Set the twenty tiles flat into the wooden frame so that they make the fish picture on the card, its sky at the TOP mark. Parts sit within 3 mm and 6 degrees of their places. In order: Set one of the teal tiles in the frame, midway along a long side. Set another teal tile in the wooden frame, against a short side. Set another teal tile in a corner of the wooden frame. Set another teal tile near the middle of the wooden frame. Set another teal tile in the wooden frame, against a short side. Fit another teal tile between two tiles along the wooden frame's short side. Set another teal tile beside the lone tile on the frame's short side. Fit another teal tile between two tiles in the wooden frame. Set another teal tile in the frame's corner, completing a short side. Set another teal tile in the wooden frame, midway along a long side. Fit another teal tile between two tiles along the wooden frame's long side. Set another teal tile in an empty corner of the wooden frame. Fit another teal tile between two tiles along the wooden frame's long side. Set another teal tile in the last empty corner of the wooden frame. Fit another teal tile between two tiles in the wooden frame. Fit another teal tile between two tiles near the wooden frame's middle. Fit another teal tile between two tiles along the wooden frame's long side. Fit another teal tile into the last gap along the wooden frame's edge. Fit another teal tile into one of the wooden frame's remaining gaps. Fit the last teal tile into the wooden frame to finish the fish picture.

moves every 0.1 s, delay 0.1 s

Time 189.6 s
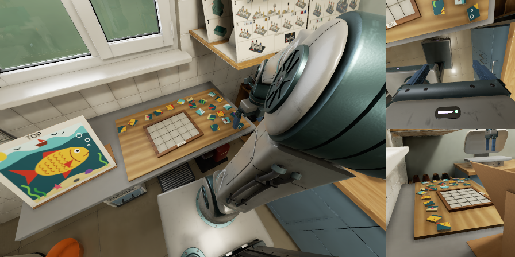C553 R557616343500600501594500534110e529519269

hold
R499500500
R497503501499501501500
R492506503498502502500
R487510504497503503500
R481514504496504504500
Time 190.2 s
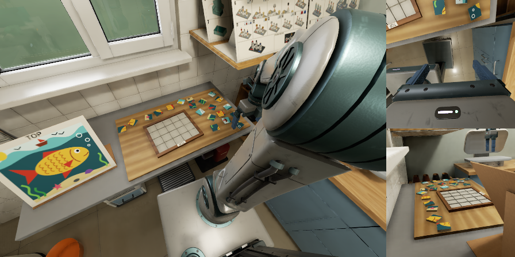C553 R555618344498600499595502532110e528519272

R476518505495506505500
R472521506493507506500
R469522505492508506500
R466523504492510505500e482504534
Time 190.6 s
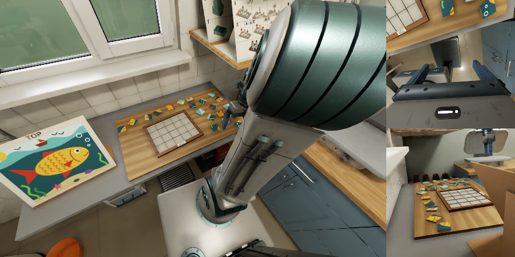C553 R544626346490599490597512523110e525520284

R463525503491512503500e474506535
R459527502491513501500e465509537
R460527502491514500500e461511533
R464524501493514498500e458513527
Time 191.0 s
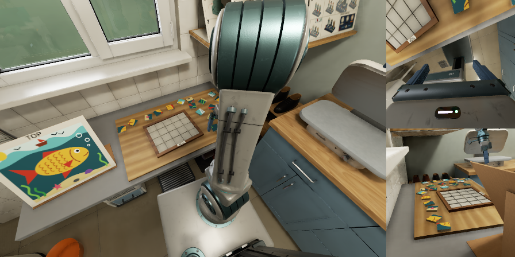C553 R530635347485597481598517507110e516522296

R466523501495514496500e453515522
R467522502497514495500e449518516
R470521502498515494500e448520509
R473519503500514493500e448522502
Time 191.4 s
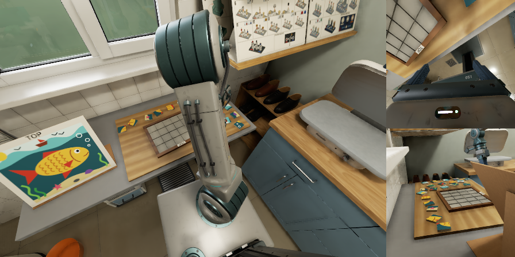C553 R514647348485596476598510482110e490531306

R474516504503513493500e448523495
R476513505505512493500e451523489
R479511506506510493500e455523485
R481508507507509494500e460523482
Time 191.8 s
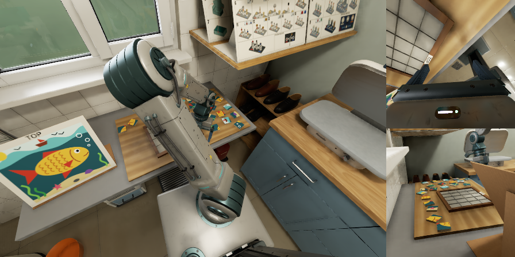C553 R503653350492598483593501463110e469541303

R482506508508508495500e465522480
R484503507508506496500e471519480
R487502506507505497500e476516482
R489501505506504498500e482514485
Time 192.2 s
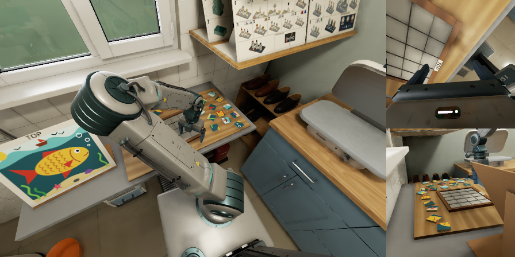C553 R496655353498600494589499454110e455549294

R492500504504503498500e487511488
R495500503503501499500e493506492
hold
R500500500
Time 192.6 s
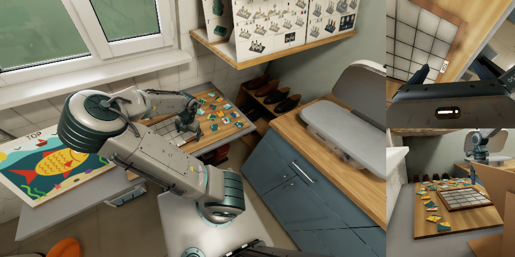C553 R492656355500600500587500450110e452552291

hold
hold
R506501504500502500460
R514502509500505500460
R526503518500509500463
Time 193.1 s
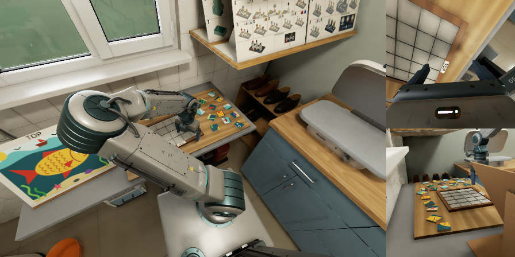C553 R494656356500600500586500449077e452552294

R537504526500513500500e507510544
R548506532500517500500e511515555
R554507536500518500500e518518561
R557507538500519499500e524519561
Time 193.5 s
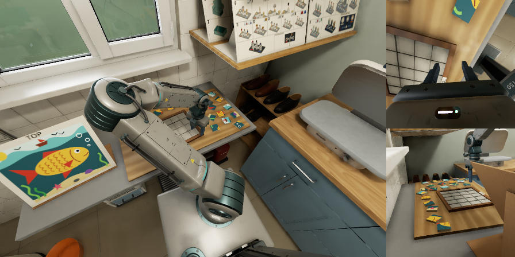C553 R511658367500600500573500432055e458558316

R557507538501519499500e529521558
R557508538501519500500e532523555
R556509537501519500500e536525551
R551511533501518500500e535524543
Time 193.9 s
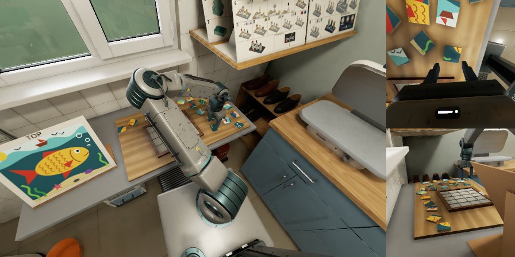C553 R536661384500600500551500414055e471568340

R543512528501515500500e532523535
R530511520500510500500
R519508513500506499500
R508504506501503500500
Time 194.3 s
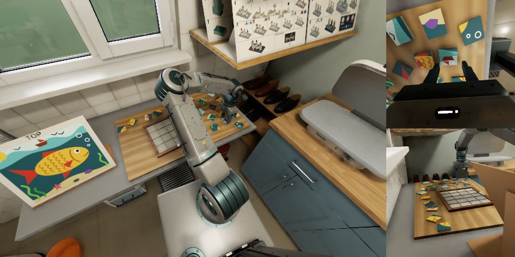C553 R552666394500600500534500406055e482576351

R502501501501501500500
hold
R499500500
hold
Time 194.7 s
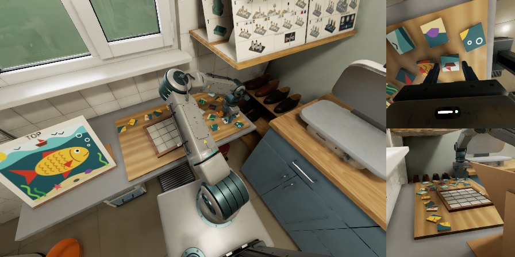C553 R554667395500600500532500405055e483576352

hold
hold
R500504500500501500500
R500508501
R500509501500501500500
